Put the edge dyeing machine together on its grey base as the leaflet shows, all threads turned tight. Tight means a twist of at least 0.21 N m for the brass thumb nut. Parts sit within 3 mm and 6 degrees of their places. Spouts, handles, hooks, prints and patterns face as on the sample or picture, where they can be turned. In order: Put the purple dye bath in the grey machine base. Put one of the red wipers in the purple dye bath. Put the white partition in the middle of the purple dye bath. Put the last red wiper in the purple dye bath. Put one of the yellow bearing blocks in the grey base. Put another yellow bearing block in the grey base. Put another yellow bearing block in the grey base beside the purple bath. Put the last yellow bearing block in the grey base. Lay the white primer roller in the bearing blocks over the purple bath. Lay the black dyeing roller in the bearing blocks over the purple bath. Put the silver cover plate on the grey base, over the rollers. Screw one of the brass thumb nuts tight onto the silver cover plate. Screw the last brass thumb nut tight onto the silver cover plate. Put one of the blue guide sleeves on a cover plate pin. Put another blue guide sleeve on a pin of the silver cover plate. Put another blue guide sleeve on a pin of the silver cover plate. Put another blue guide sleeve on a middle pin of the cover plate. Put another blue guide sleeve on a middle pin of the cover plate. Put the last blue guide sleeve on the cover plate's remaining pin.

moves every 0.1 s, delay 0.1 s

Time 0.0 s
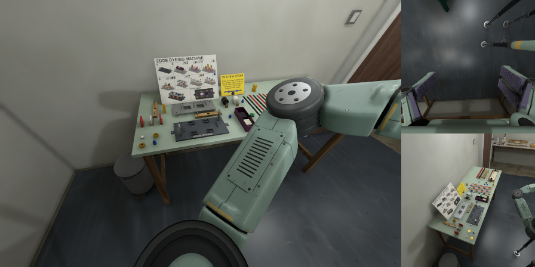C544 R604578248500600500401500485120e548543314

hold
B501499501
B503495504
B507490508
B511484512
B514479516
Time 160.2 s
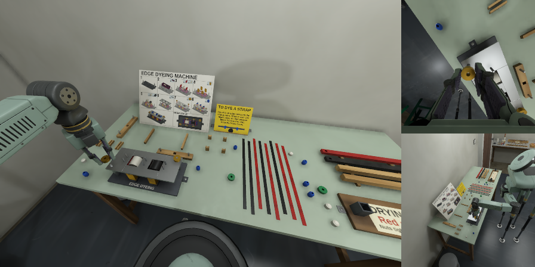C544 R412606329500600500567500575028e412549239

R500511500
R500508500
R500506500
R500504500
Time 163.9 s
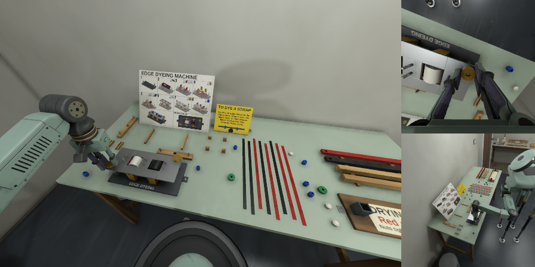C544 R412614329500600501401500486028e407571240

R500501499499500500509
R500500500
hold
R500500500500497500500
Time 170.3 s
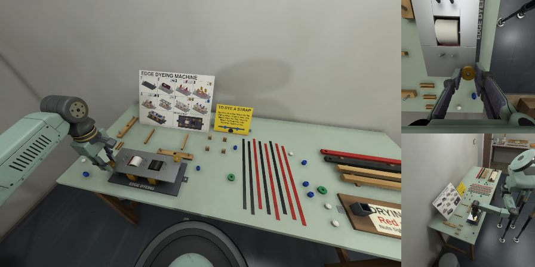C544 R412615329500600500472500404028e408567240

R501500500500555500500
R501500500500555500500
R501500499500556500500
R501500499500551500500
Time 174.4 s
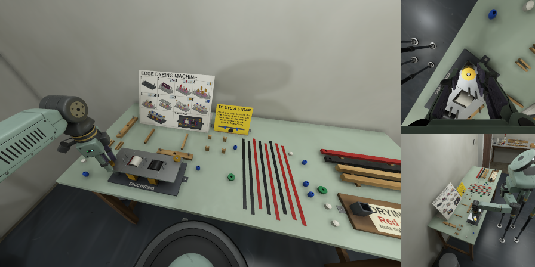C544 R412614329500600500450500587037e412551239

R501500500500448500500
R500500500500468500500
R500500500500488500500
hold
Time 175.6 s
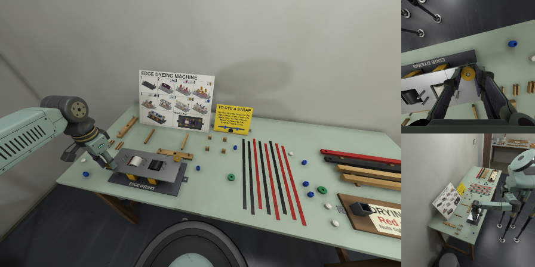C544 R412615329500600500410500543028e414545239

R500500500500544500500e494516499
R500500500500554500500
R500500500500555500500
R500500500500555500500
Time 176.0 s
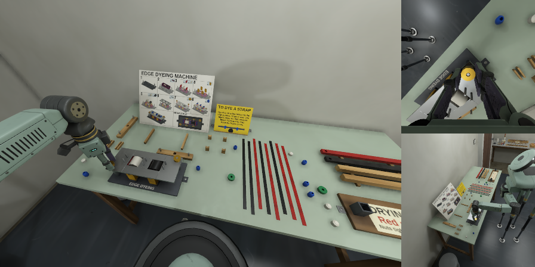C544 R412615329500600500452500588028e412550239

R500500500500556500500
R500500500500556500500
R500500500500555500500
R500500500500556500500e496516501
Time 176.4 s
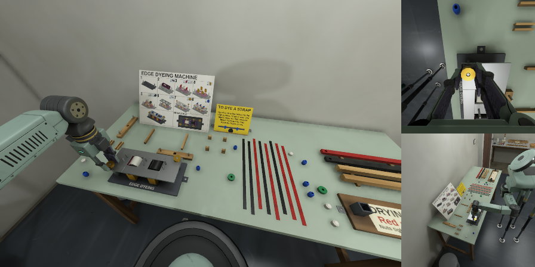C544 R412615329500600500531500595028e410556239

R500500500500556500500
R500500500500556500500
R500500500500555500500
R500500500500555500500
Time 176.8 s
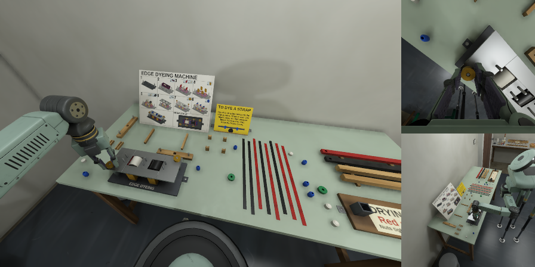C544 R412615329500600500591500541028e408562239

R500500500500555500500
R500500500500557500500
R500500500500556500500
R500500500500555500500
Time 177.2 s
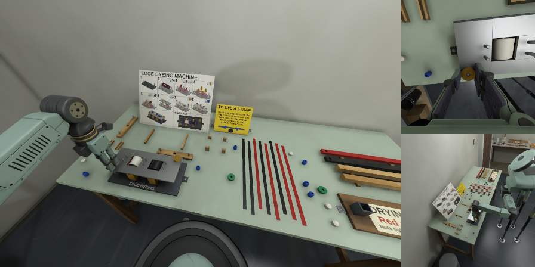C544 R412615329500600500592500460028e408566240

R500500500500555500500e501494500
R500500500500555500500
R500500500500556500500
R500500500500556500500
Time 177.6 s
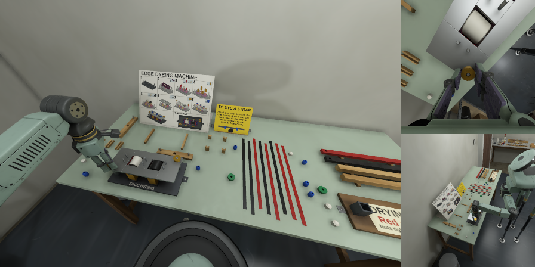C544 R412615329500600500534500406028e408567240

R500500500500556500500e500499500
R500500500500556500500e501492500
R500500500500555500500
R500500500500555500500
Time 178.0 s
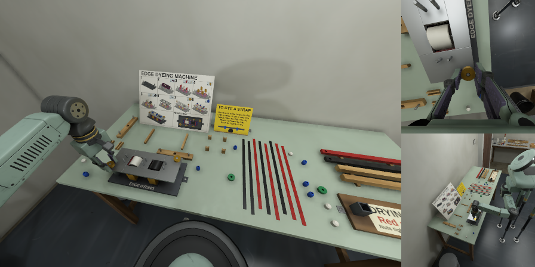C544 R412615329500600500454500411028e407567240

R500500500500554500500
R500500500500555500500
R500500500500551500500
R500500500500533500500
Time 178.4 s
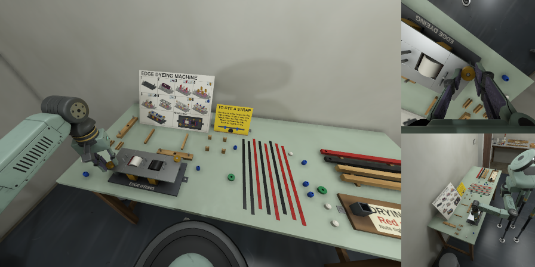C544 R412615329500600500404500472028e407570241

R500500500500512500500
hold
hold
R500500500500500500510
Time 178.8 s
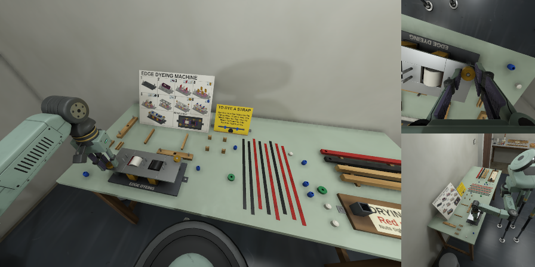C544 R412615329500600500400500492028e407571241

R500500500500500500509
hold
hold
R500499500500496500500
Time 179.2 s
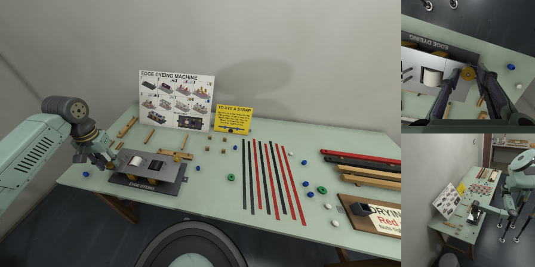C544 R412615329500600500400500492037e407571241

R500500500500477500500
R500500500500456500500
R500500500500446500500
R500500500500444500500
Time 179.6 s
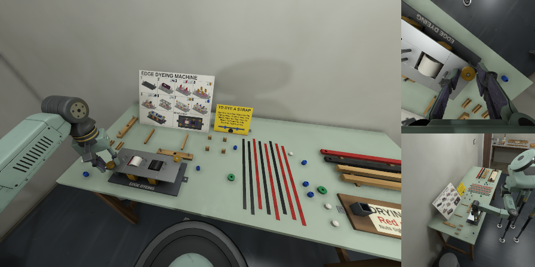C544 R412615329500600500413500450037e407570241

R500500500500445500500
R500500500500444500500
R500500500501446500500
R499500500501444500500
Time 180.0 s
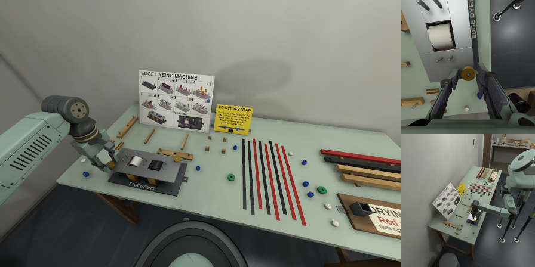C544 R412615329500600500486500401037e408565240

R499500500500444500500
R500500500500444500500
R500500500500444500500
R500500500500445500500
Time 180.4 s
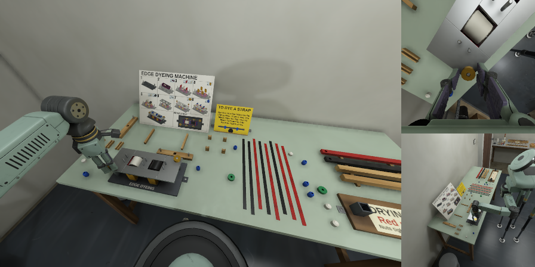C544 R412615329500600500556500417037e409561239

R500499500500445500500
R500500500500445500500
R500500500500444500500
R500500500500445500500
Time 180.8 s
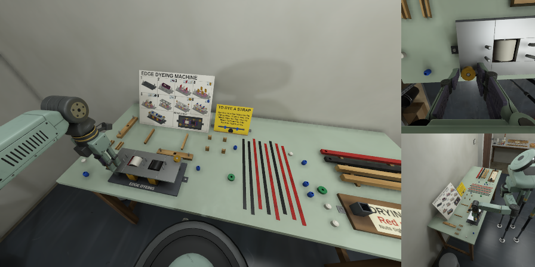C544 R412615329500600500599500484037e410556239

R500500499500444500500
R500499499500444500500e502495498
R500500500500445500500e501499499
R500500501500445500500e501497500
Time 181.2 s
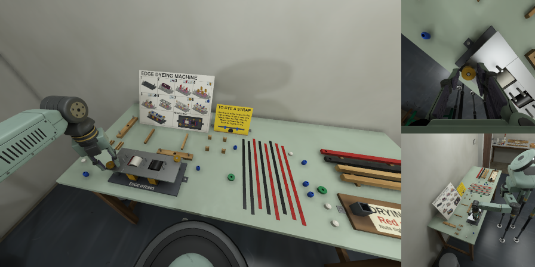C544 R412615329500600500579500562037e411551239

R500500500500445501500e499502499
R501500500500445501500
R501500500500445500500e500501499
R500500500500445500500e499504499
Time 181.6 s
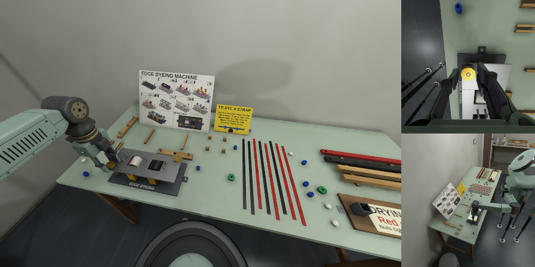C544 R412615329500600500509500600037e412551239

R500500500500444500500
R500500500500445500500e501497500
R500499500500445500500e499502499
R500500500500449500500
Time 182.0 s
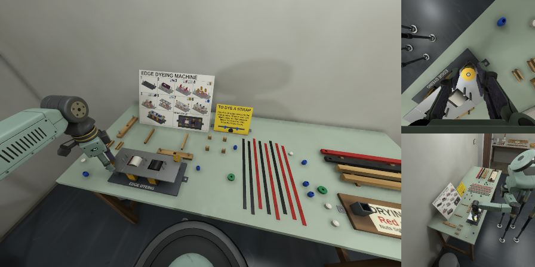C544 R412615329500600500433500574037e412550239

R500500500500467500500
hold
R500500500500498500500
R500500500500500500463
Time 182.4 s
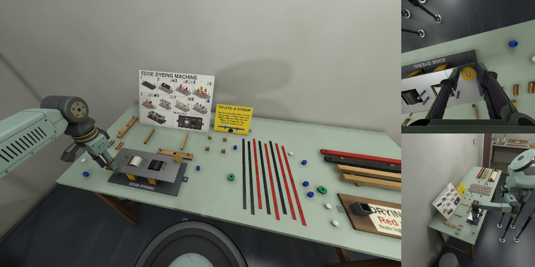C544 R412615329500600500409500542037e412549239

hold
hold
hold
hold
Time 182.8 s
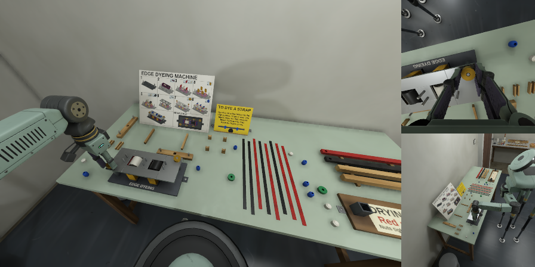C544 R412615329500600500409500542029e412549239

hold
hold
hold
R500500500500504500500
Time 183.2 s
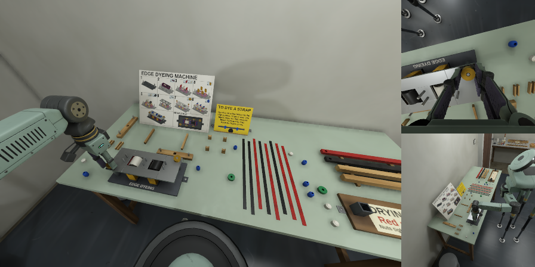C544 R412615329500600500409500542028e412549239

R500500500500523500500
R500501500500543500500
R500501500500553500500e494518499
R500501500500555500500
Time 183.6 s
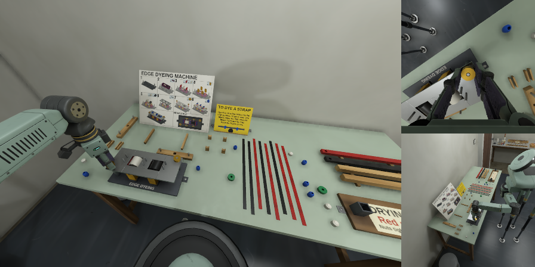C544 R412615329500600500436500576028e411551239

R500500500500555500500
R500500500500555500500
R500500500500555500500
R500500500500556500500
